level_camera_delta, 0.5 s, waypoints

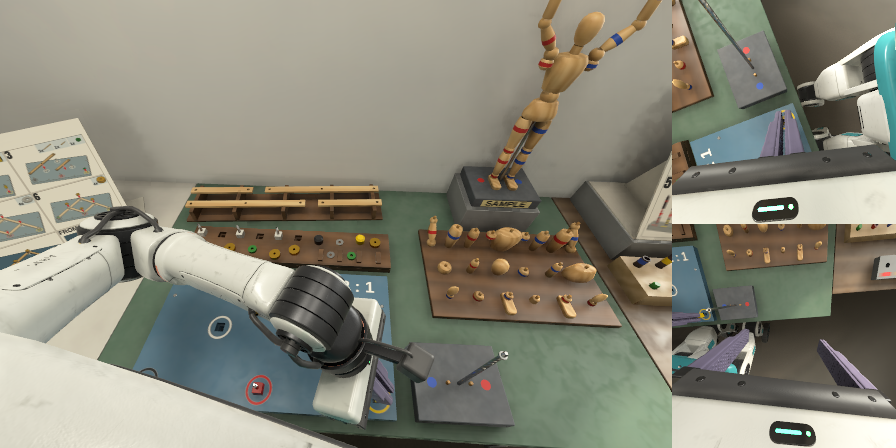R 387 265 30, 0 100 0, 96 0 -28, 128. L 72 484 80, 36 93 -11, -28 0 -96, 5. Base. Head 16 50. Camera 565, 0 76 65, 100 0 0

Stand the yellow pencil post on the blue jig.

R500500500 L499508501500500500495 B500500500
